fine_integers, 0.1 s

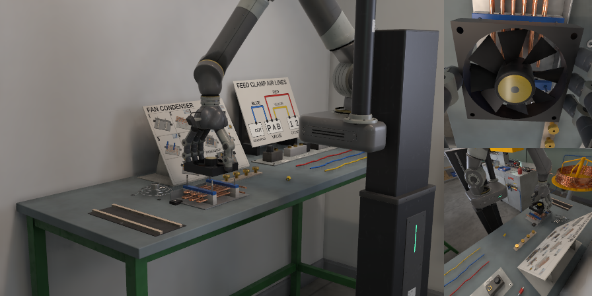R 354 339 120, 0 0 -100, 99 10 0, 115, tips 0 -73 176, 30 65 178, 0 65 178, -30 65 178. Base. Camera -866 1416 466, 72 -67 -18, -68 -73 0
35435,33857,12043,21037,23318,30,11480,0,-7288,17618,3034,6532,17803,0,6523,17797,-3034,6542,17795,0,0,0

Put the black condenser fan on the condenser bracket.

35568,33884,11326,20994,23474,-112,9978,0,-5888,17818,3034,5730,17824,0,5619,17814,-3034,5748,17816,9,3,0
